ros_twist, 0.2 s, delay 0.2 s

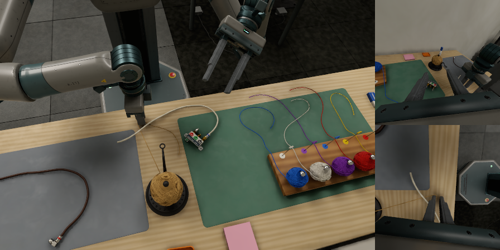R 524 -45 818, 0 0 -100, -98 18 0, 12. L 569 178 994, 66 -63 -41, -50 -78 39, 60. Base. Camera 941 -34 1519, -45 16 -88, 27 96 4

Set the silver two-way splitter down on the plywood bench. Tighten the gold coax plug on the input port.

right_twist: {linear: {x: -0.021, y: -0.019, z: 0.132}, angular: {x: 0.00, y: 0.05, z: -0.01}}
right_gripper: {position: 0.020}
left_twist: {linear: {x: 0.000, y: 0.000, z: 0.000}, angular: {x: 0.00, y: 0.00, z: 0.00}}
left_gripper: {position: 0.060}
cmd_vel: {linear: {x: 0.000, y: 0.000}, angular: {z: 0.00}}
